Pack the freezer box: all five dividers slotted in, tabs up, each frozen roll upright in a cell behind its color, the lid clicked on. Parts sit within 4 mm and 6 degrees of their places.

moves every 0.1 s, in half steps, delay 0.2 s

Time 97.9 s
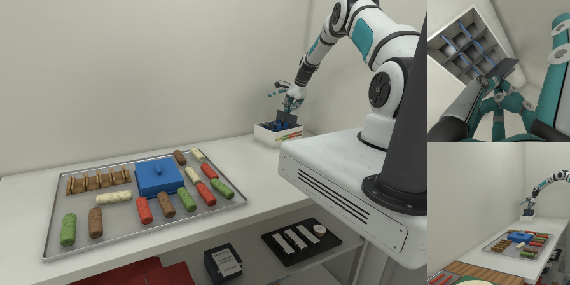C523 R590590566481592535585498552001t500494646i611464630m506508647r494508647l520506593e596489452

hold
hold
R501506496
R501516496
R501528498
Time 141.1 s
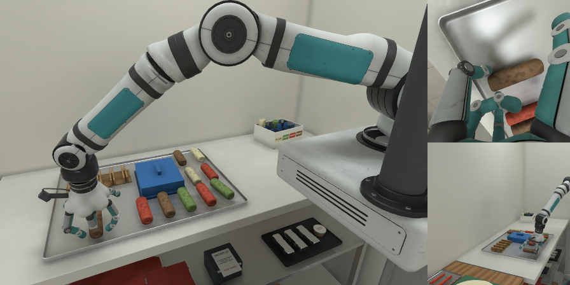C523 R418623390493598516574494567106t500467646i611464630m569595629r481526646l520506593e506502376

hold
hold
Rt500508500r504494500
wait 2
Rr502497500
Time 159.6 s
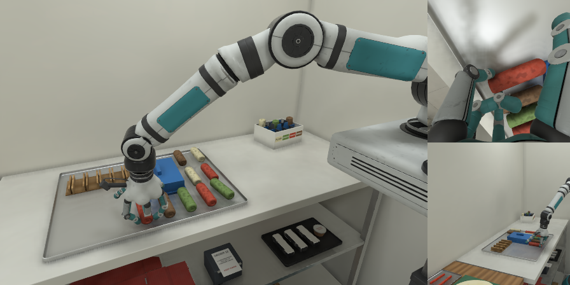C523 R449624404493598516575494566096t500475647i611464630m569595629r485521647l520506593e538504390

Rt500504498
Rr503494496
hold
hold
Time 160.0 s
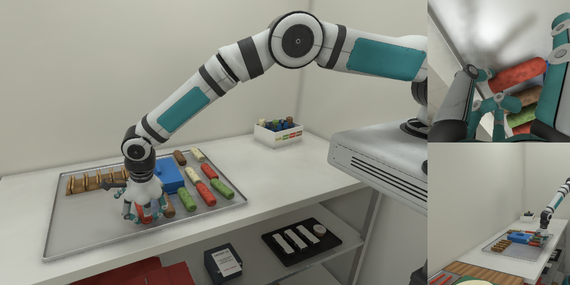C523 R449624404493598516575494566095t500475647i611464630m569595629r486520647l520506593e538504390

R502486501
R500472504
R498452512
R493438519
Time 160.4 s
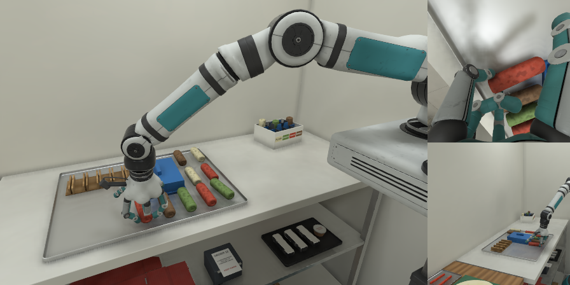C523 R449623404493598516575494566095t500475647i611464630m569595629r486520646l520506593e538504390

R490432526
R488434534
R484438543
R483440547498498499500
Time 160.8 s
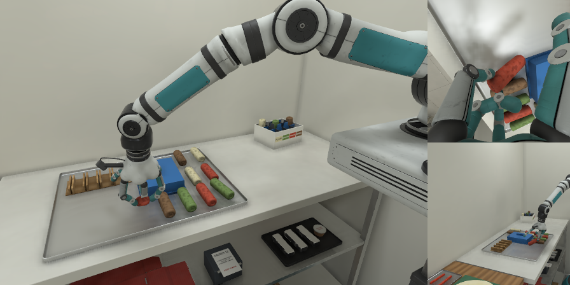C523 R446609409493598516575494566095t500475647i611464630m569595629r486520646l520506593e540498392

R489432547498492499500
R502422548498484499500
R519410547498470499500
R535408549497460497500
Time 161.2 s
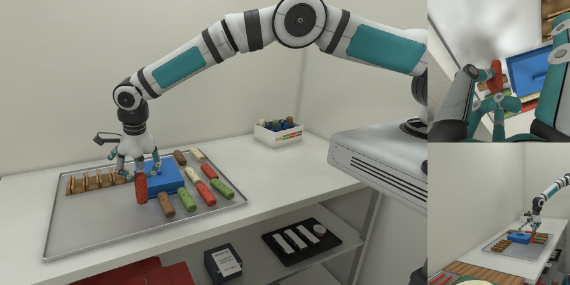C523 R443598418493599515573495569095t500475647i611464630m569595629r486520646l520506593e542496397

R552426562496452494500
R564452575494446493500
R575474585494444493500
R581488592496442494500
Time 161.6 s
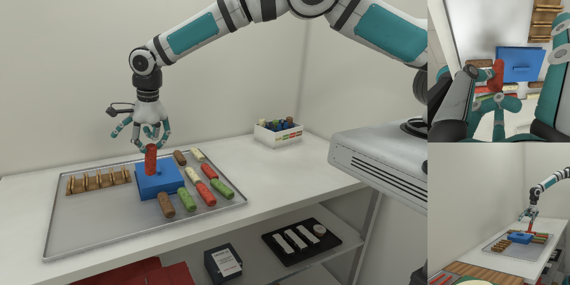C523 R452579432491599509545496589095t500475647i611464630m569595629r486520646l520506593e549482403

R585494593496442492500
R585492593498442493500
R583492592499442491500
R583492592499440491500
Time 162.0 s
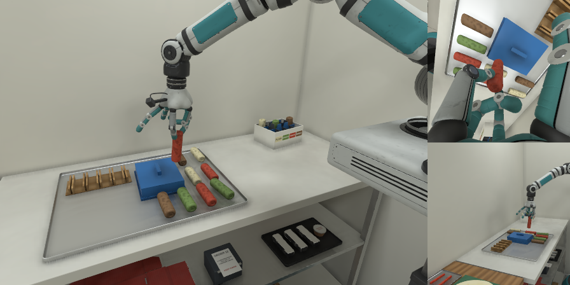C523 R469576452494600502503498600095t500475647i611464630m569595629r486520646l520506593e559473413

R586494591501440492500
R586492591501442492500
R586494591502442490500
R586494591503442491500
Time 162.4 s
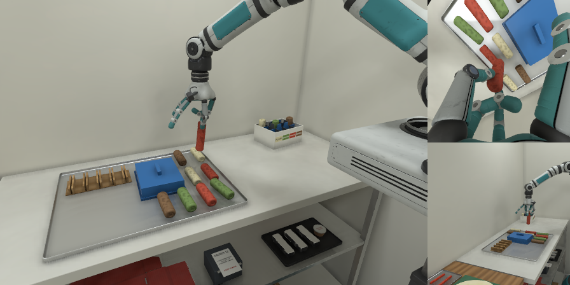C523 R486575470498600500463499593095t500475647i611464630m569595629r486520646l520506593e566469422

R588494590505442493500
R588492590505440493500
R590492593507440494500
R588494592507442494500
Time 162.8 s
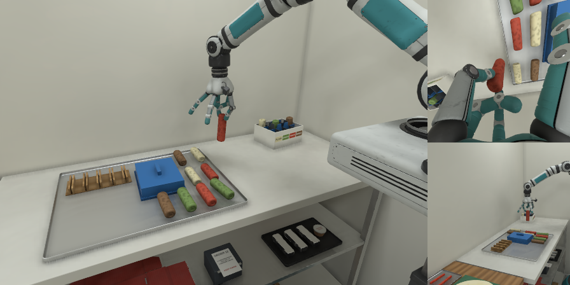C523 R507575494504600503423502564095t500475647i611464630m569595629r487520646l520506593e573468430

R590494591507442494500
R590492591508442495500
R590492593508442495500
R590494593508442496500
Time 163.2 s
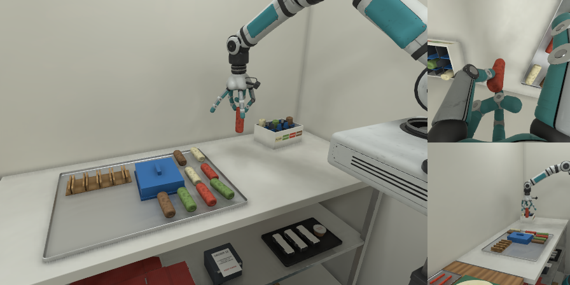C523 R527574515506599509403503524095t500475647i611464630m569595629r487520646l520506593e581467437

R591494593509442499500
R593492594509440499500
R593492594509440499500
R593494594509442499500
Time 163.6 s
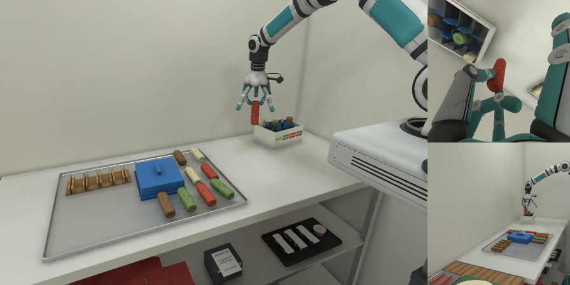C523 R544573533502599516401505485095t500475647i611464630m569595629r487520646l520506593e590468443

R591494595508442501500
R590496593508444503500
R582496585508456503500
R567498572506468502500
